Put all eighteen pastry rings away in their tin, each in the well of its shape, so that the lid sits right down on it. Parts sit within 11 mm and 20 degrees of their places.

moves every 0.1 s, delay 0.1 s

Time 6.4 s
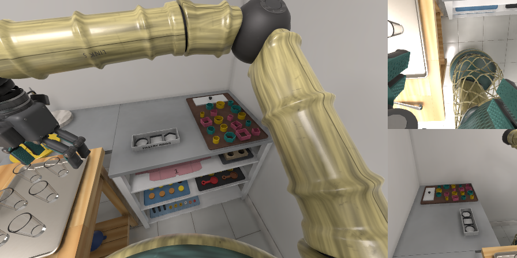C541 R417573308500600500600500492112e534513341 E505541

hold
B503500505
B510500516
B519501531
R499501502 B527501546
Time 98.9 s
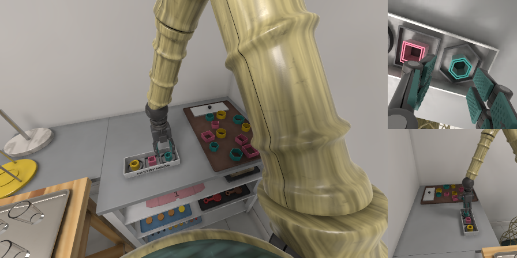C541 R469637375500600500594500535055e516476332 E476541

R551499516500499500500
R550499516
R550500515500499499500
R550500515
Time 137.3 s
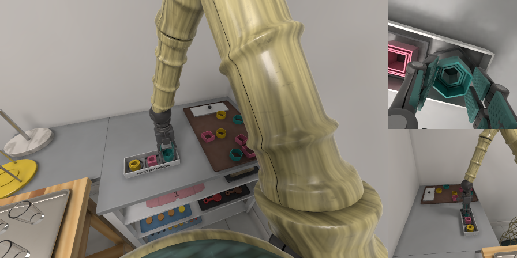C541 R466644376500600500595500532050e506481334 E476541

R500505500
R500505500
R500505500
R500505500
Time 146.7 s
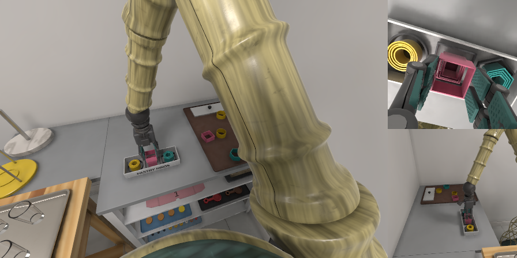C541 R446639368500600500595500533050e496480326 E476541

R501500500
hold
hold
hold
R499500500
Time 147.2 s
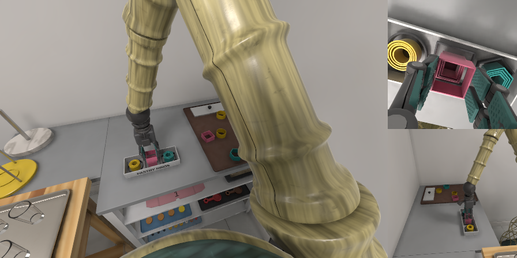C541 R447639369500600500595500533050e496480326 E476541

R498501499
R498502499
R499503499
R500504500
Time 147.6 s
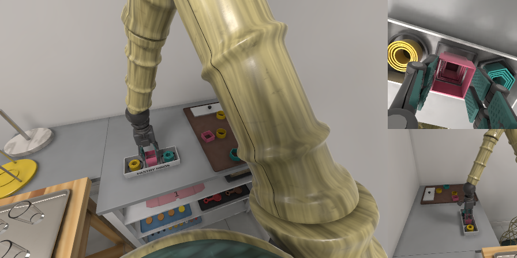C541 R446639368500600500595500533050e496480326 E476541

R501505500
R500505500
R500505499
R500504499
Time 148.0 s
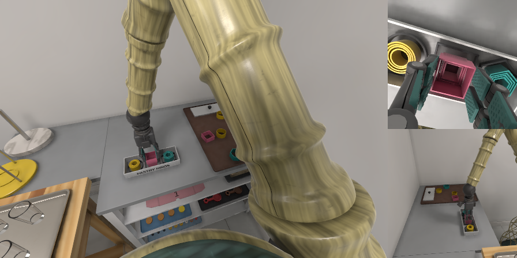C541 R446642368500600500595500533050e495482327 E476541

R500504500
R500504500
R500504500
R500504500
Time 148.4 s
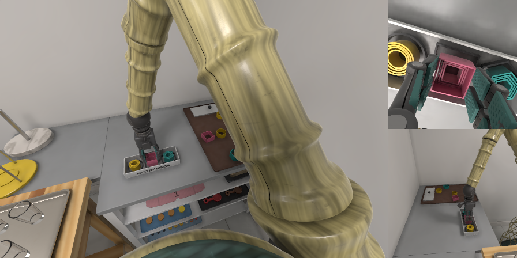C541 R446644368500600500595500533050e494483327 E476541

R500504500
R500505500
R500505500
R500505500
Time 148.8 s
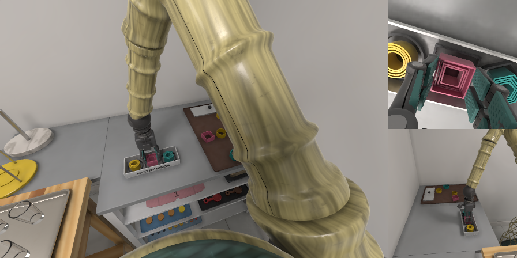C541 R446646368500600500595500533050e493484328 E476541

R500505500
R500504499500500500510
R500502499500500500504
hold
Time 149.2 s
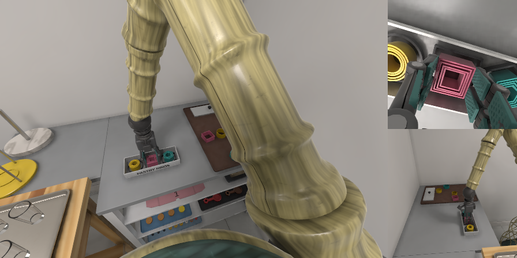C541 R446648368500600500595500533056e492486329 E476541

hold
hold
hold
R500492500
R503485501
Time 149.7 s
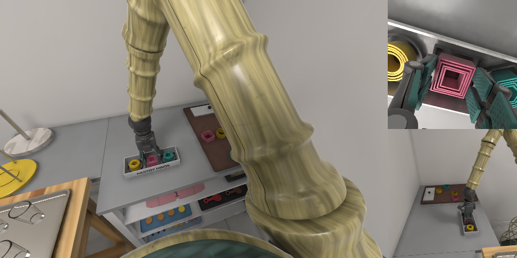C541 R446647368500600500595500533054e492485329 E476541

R514483507
R527486515500500500515
R539490522
R545493524
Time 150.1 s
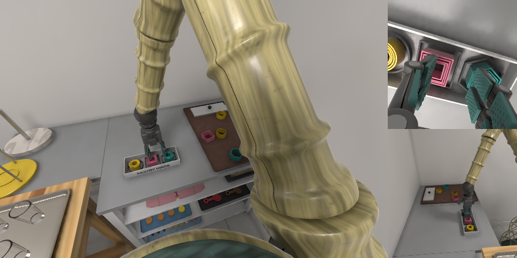C541 R454641373500600500595500533060e499481329 E476541

R548494525
R547496526500500500500e540498516
R547497526
R548498526500499500500
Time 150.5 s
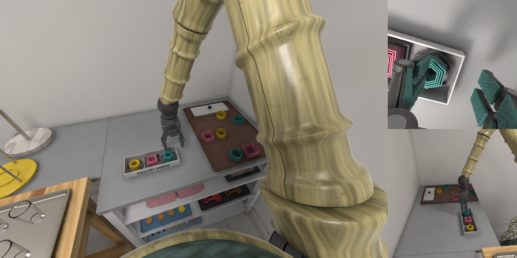C541 R475638385499600500595501533069e516479336 E476541

R547498525
R547498525
R547499526
R548500527
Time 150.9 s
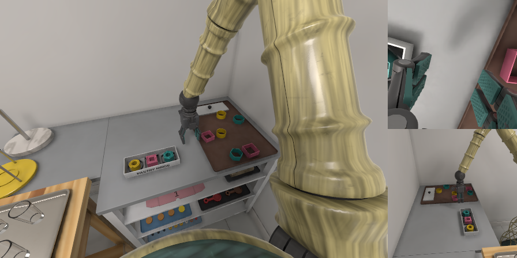C541 R499637398499600500594501534069e537480343 E476541

R548500526
R547500526
R546500526500499499500e537509509
R546502525e537510509
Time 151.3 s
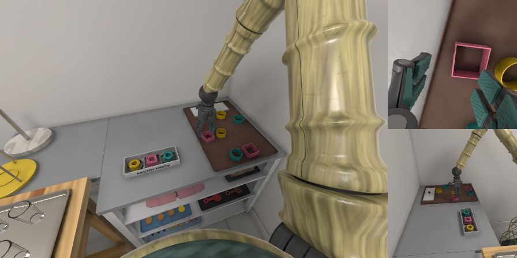C541 R518637409500600500594500534069e549482346 E476541

R545503525e533510508
R541503523e529510507
R530504517501500500500e520509505
R517504510e510506504
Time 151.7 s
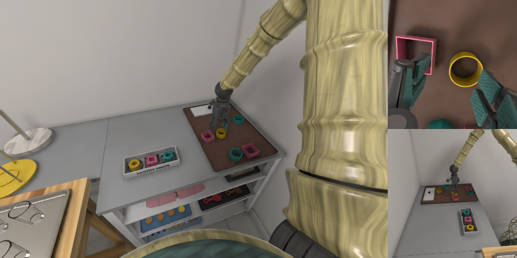C541 R538639420500600500594500534069e567488350 E476541

R508502504e503503502
Re499500500
hold
hold
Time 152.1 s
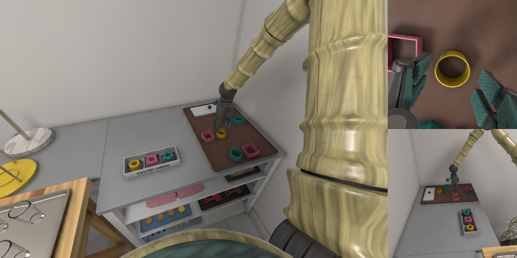C541 R541640421500600500594500534069e568489350 E476541

hold
hold
R499499500
R498499500
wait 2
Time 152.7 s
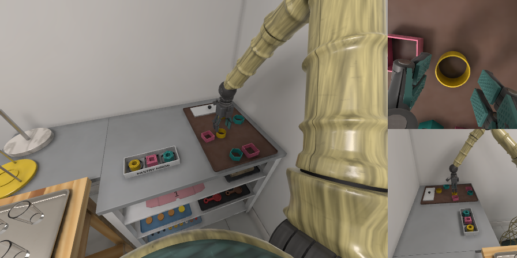C541 R540640421500600500594500534069e568488350 E476541

hold
R500504500
R501509500
R501514500
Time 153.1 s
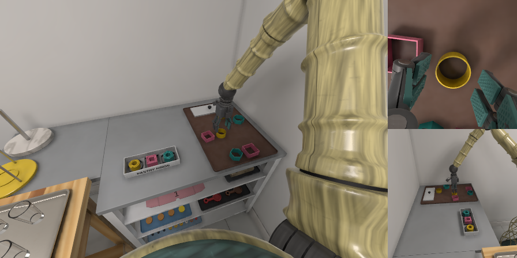C541 R540642421500600500594500534069e568490352 E476541

R501516500
R500513500
R499507500
R499503499
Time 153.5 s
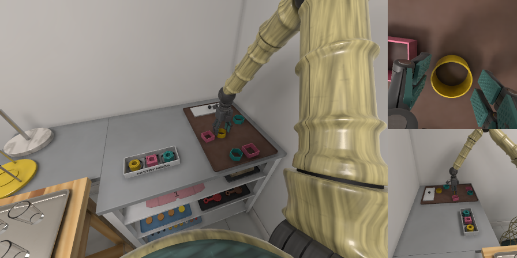C541 R541647421500600500594500534069e567492354 E476541

hold
hold
R500499500500500500483
hold
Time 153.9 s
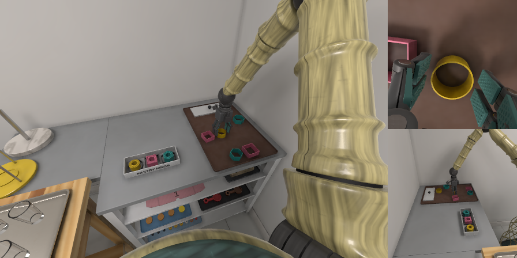C541 R541648421500600500594500534068e567493355 E476541

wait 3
R500500500500500500496
hold
hold
R499492499
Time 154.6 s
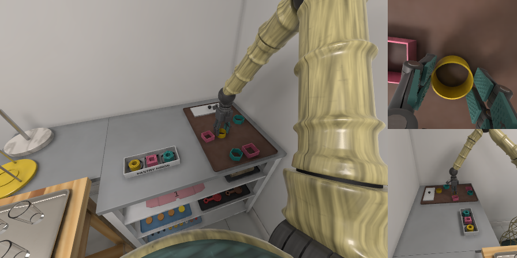C541 R541647421500600500594500534055e567493355 E476541

R499485499
R497478498
R492474496
R478478489
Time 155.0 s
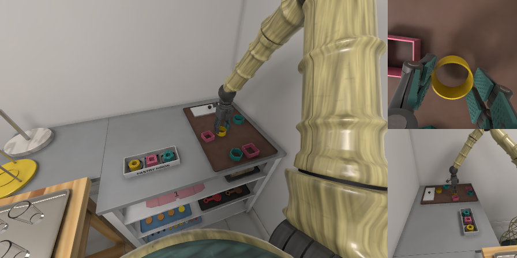C541 R540640421500600501594500534055e567487350 E476541

R465486482
R458492478
R455494477
R454495476
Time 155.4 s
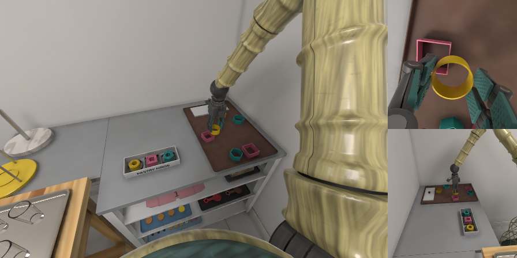C541 R524635413500600501594500534055e554481345 E476541

R454496477e471493492
R454498476e471494493
R454498477500501500500e469494492
R454498476e467495491
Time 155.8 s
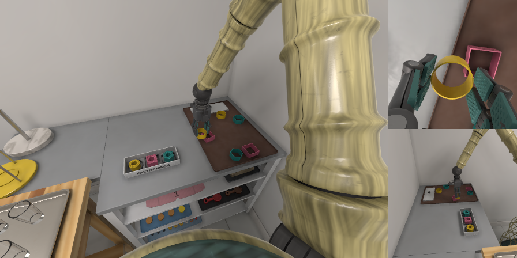C541 R504634402500600500594500534055e539478341 E476541

R454498476
R454499476
R455500477
R454500477
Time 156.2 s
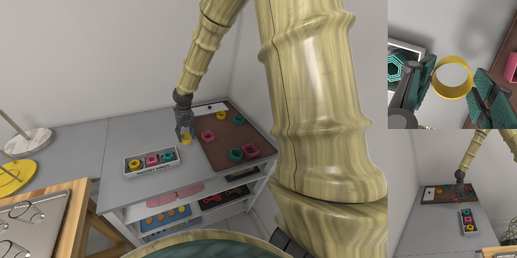C541 R486633393501600501594499533055e527477337 E476541

R453501476
R454501476
R454501477500501500500
R454502477
